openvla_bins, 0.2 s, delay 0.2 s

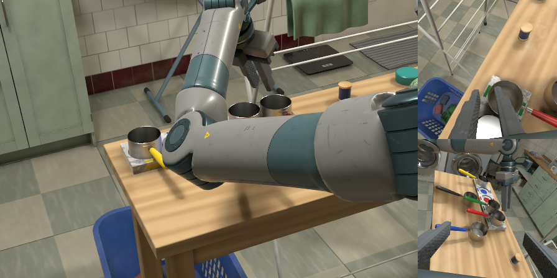R 418 -199 1210, -82 40 41, -3 -74 67, 128. L 117 -124 1415, 33 49 81, 84 24 -49, 26. Camera 737, -6 -85 -52

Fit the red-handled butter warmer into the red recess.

128 128 128 128 128 128 255 128 129 128 128 128 128 52
